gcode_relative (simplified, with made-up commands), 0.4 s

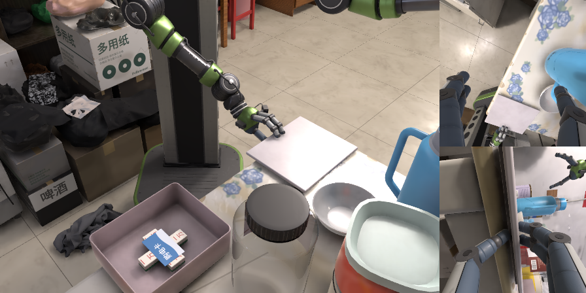R 354 319 7, 70 71 0, 0 0 100, 9, tips 0 -11 145, 12 15 146, -12 15 146. L 531 686 247, 0 0 -100, 91 -41 0, 126, tips 0 75 145, 12 -74 147, -12 -74 147. Camera 1292 177 769, -76 -3 -65, -3 100 -1

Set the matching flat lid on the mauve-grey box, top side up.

T1 G91 G1 X4.7 Y-8.2 Z30.8 A3.5 B-3.1 C-0.1 S0.0
T1 M100 (thumb) 0.0 8.9 -7.6
T1 M100 (index) 0.0 -8.1 -5.1
T1 M100 (middle) 0.0 -7.7 -5.0
